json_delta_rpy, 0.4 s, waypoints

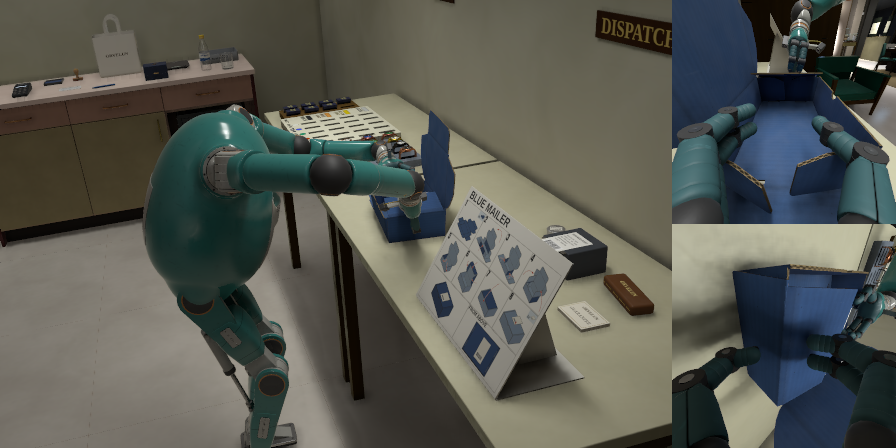R 517 -133 76, 14 72 -68, -11 70 71, 45, tips 0 -32 130, 12 30 130, -12 31 130. L 534 87 88, 3 -99 -13, -100 -2 -7, 62, tips 0 40 146, 12 -39 147, -12 -38 147. Base. Camera 137 -1888 879, 9 91 -41, 99 -13 -9

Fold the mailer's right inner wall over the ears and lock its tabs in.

{"right": {"position": {"x": 0.0, "y": 1.7, "z": -3.0}, "rotation": {"roll": -0.3, "pitch": 0.0, "yaw": 0.0}, "grip": 0.37, "thumb": {"thumb_x": 0.0, "thumb_y": 0.1, "thumb_z": 0.0}, "index": {"index_x": 0.0, "index_y": 2.1, "index_z": 2.0}, "middle": {"middle_x": 0.0, "middle_y": -0.1, "middle_z": -0.7}}, "left": {"position": {"x": 0.7, "y": 0.0, "z": -9.1}, "rotation": {"roll": -0.5, "pitch": 1.3, "yaw": -0.1}, "grip": 0.50, "thumb": {"thumb_x": 0.0, "thumb_y": 0.1, "thumb_z": -1.0}, "index": {"index_x": 0.0, "index_y": 0.1, "index_z": 0.0}, "middle": {"middle_x": 0.0, "middle_y": -0.3, "middle_z": 0.2}}}
